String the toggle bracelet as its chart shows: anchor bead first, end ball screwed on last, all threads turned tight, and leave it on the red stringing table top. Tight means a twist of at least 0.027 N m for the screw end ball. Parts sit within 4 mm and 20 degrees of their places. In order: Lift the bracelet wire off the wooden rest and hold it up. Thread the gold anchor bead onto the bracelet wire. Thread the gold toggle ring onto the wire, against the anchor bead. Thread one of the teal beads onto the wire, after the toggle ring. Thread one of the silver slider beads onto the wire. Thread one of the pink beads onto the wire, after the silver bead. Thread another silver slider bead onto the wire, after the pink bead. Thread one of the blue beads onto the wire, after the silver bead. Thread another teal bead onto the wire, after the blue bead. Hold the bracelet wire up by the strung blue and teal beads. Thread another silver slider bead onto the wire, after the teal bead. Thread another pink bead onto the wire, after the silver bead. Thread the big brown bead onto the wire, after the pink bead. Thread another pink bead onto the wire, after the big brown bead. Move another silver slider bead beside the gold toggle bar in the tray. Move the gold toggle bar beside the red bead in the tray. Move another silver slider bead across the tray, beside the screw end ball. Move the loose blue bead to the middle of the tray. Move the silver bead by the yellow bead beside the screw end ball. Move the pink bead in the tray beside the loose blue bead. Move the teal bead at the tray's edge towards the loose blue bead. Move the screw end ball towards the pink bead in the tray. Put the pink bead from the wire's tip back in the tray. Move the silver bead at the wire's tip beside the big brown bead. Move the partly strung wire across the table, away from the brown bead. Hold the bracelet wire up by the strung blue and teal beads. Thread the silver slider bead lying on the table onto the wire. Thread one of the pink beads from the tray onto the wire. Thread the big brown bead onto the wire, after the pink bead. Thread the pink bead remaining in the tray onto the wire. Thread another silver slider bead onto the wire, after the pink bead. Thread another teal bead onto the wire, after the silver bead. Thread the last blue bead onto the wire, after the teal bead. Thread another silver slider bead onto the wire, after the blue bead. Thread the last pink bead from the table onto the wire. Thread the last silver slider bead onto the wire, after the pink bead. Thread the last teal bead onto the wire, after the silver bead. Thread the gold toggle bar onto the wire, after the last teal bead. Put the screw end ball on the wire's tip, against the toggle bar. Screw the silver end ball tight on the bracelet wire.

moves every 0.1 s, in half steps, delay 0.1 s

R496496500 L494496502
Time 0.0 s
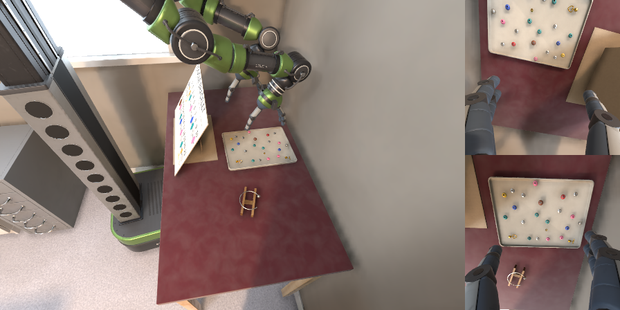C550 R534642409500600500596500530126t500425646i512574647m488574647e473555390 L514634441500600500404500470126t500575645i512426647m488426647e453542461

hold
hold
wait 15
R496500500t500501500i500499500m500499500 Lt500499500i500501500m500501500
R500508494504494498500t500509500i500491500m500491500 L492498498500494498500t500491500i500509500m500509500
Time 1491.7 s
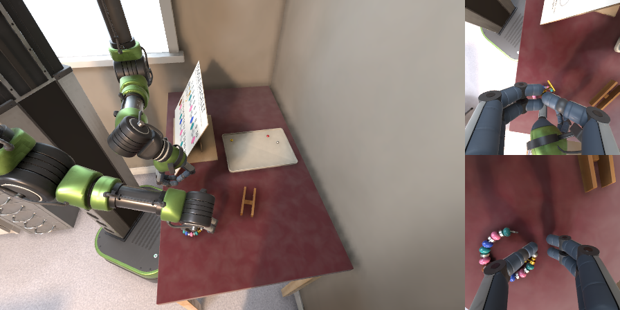C550 R481678320528595512591478465014t500484646i512515646m488514647e399596315 L458648344500600500595500530000t500508629i512493631m488495630e416598421

hold
hold
hold
hold
hold
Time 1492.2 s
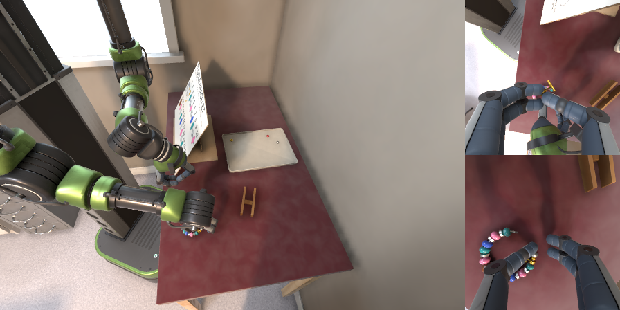C550 R481678320528595512591478465014t500484646i512515646m488514647e399596315 L458648344500600500595500530000t500508629i512493631m488495630e416598421

hold
hold
hold
hold
hold
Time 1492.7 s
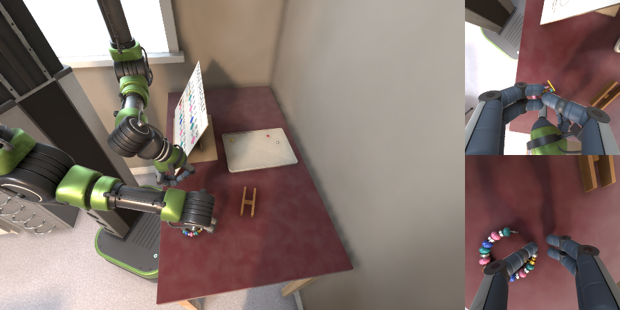C550 R481678320528595512591478465014t500484646i512515646m488514647e399596315 L458648344500600500595500530000t500508629i512493631m488495630e416598421

hold
hold
hold
hold
hold
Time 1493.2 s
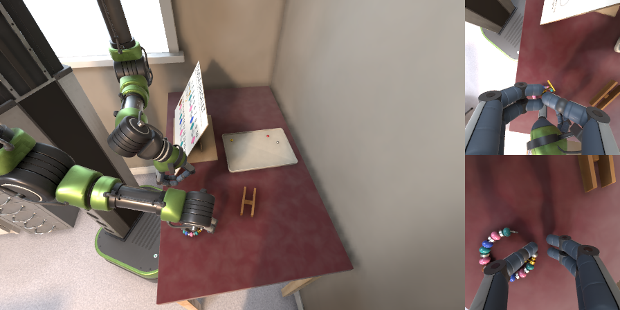C550 R481678320528595512591478465014t500484646i512515646m488514647e399596315 L458648344500600500595500530000t500508629i512493631m488495630e416598421

hold
hold
hold
R501496504
R502490506
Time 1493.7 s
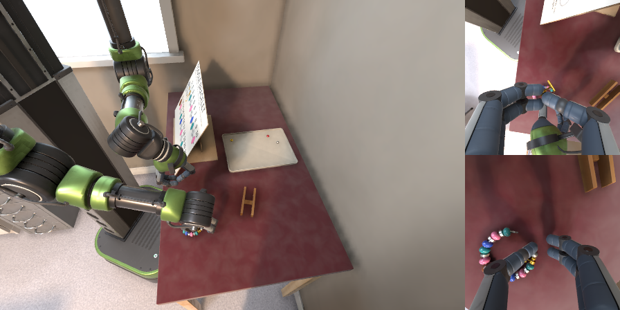C550 R481678320528595512591478465014t500484646i512515646m488514647e399596315 L458648344500600500595500530000t500508629i512493631m488495630e416598421

R507476505
R511464501500504500500
R523462487500518503500
R535468470501536507500
R544476447501554514500
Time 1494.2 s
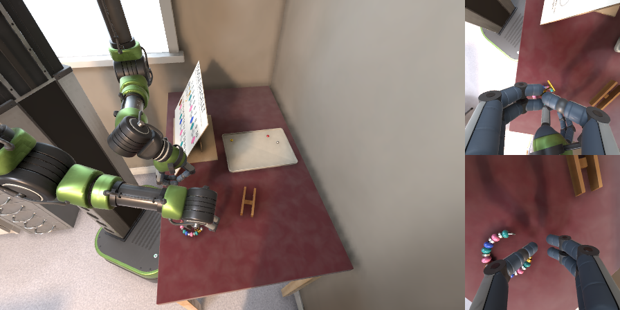C550 R483673320528595511590478461014t500484646i512515646m488514647e399595315 L458648344500600500595500530000t500508629i512493631m488495630e416598421

R552480427502566519500
R555482415502572522500
R553484406503576523500
R549486404504576525500
R544488408506576526500
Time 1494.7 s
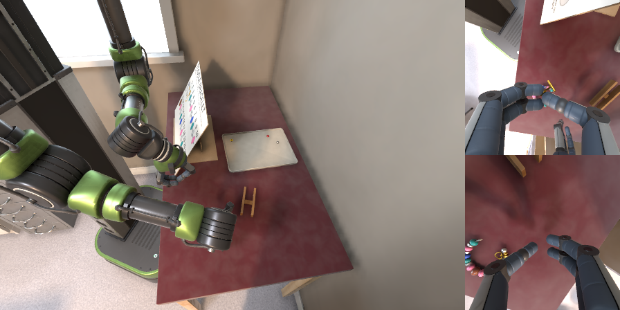C550 R492670307520598503570488430014t500484646i512515646m488514647e411592310 L458648344500600500595500530000t500508629i512493631m488495630e416598421

R539490417506574526500
R532492431506572526500
R521494453506560523500
R512496473505548519500
R504496489503530513500
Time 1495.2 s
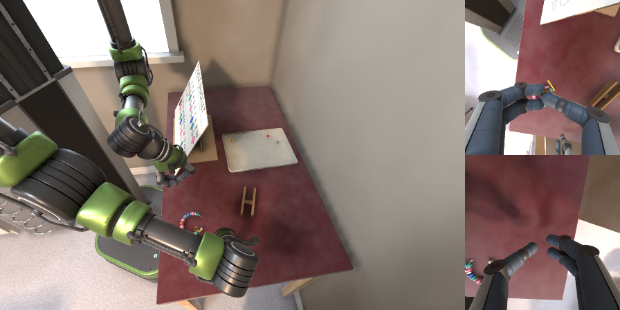C550 R499669291501600501527501404014t500484646i512515646m488515647e426583300 L458648344500600500595500530000t500508629i512493631m488495630e416598421

hold
hold
hold
hold
hold
L507512499499502506500
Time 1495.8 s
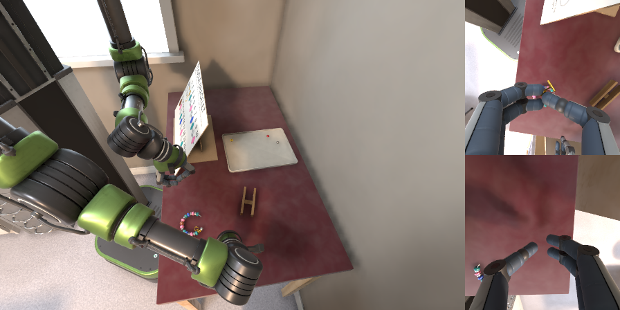C550 R500668290497600502518503402014t500484646i512515646m488515647e428581299 L458648344500600500595500530000t500508629i512493631m488495630e416598421

L519526495500502513500
L538546487501504517500
L556562481501504520500
L569572478501504520500
L577576474501504520500
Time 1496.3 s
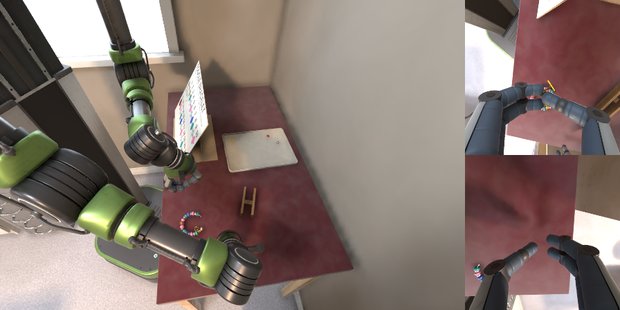C550 R500668290497600502518503402014t500484646i512515646m488515647e428581299 L464655342491600501596508528000t500508629i512493631m488495630e417598417

L580578475501504520500t500498499m500501500
L578580476499504518500
R498498501 L576582477499504518500t500497498
L572582478499504518500m500501499
L557572482499504518500
